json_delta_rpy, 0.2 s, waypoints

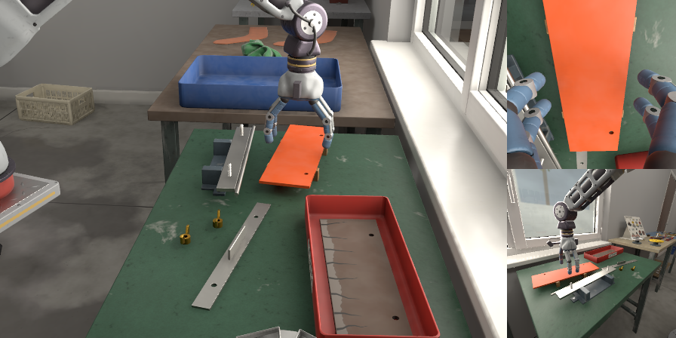R 749 -489 67, 0 0 -100, 14 -99 0, 105, tips 19 -60 146, 18 61 147, -18 61 146, -18 -61 147. Base. Camera -380 -846 532, 84 35 -42, 38 -92 0

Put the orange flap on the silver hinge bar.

{"arm": {"position": {"x": 0.3, "y": 0.5, "z": -0.9}, "rotation": {"roll": 0.0, "pitch": -0.2, "yaw": -0.2}, "thumb": {"thumb_x": 0.0, "thumb_y": -0.2, "thumb_z": 0.0}, "index": {"index_x": 0.0, "index_y": 0.0, "index_z": 0.3}, "middle": {"middle_x": 0.0, "middle_y": 0.1, "middle_z": -0.1}, "ring": {"ring_x": 0.0, "ring_y": 0.1, "ring_z": 0.1}}, "base": {"forward": -0.1, "left": -0.1, "turn_left": 0.0}}
